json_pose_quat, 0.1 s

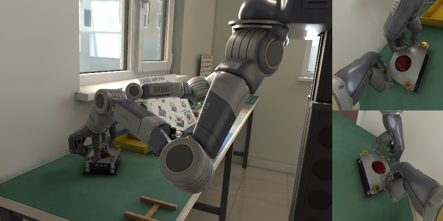R 555 126 37, 3 10 -99, 35 93 11, 0, tips 18 41 103, 21 50 105, 7 45 63, -10 43 56, -22 42 51. L 534 227 43, 0 0 -100, -97 24 0, 13, tips 17 -27 106, 18 -67 108, 6 -44 74, -10 -41 66, -21 -39 59. Base. Camera 6 882 386, 38 -90 -21, -92 -40 5
{"right": {"position": [0.555, 0.126, 0.037], "rotation": [0.006, 0.180, 0.982, 0.053], "gripper": 0.000, "thumb": [0.018, 0.041, 0.103], "index": [0.021, 0.050, 0.105], "middle": [0.007, 0.045, 0.063], "ring": [-0.010, 0.043, 0.056], "little": [-0.022, 0.042, 0.051]}, "left": {"position": [0.534, 0.227, 0.043], "rotation": [0.002, -0.616, 0.787, 0.000], "gripper": 0.013, "thumb": [0.017, -0.027, 0.106], "index": [0.018, -0.067, 0.108], "middle": [0.006, -0.044, 0.074], "ring": [-0.010, -0.041, 0.066], "little": [-0.021, -0.039, 0.059]}, "base": [0.000, 0.000, 0.000]}

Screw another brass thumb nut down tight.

{"right": {"position": [0.553, 0.124, 0.021], "rotation": [0.004, 0.178, 0.983, 0.043], "thumb": [0.018, 0.046, 0.103], "index": [0.021, 0.045, 0.104], "ring": [-0.010, 0.043, 0.057], "little": [-0.022, 0.042, 0.052]}, "left": {"position": [0.535, 0.227, 0.041], "rotation": [0.001, -0.670, 0.742, 0.001], "little": [-0.021, -0.039, 0.060]}}
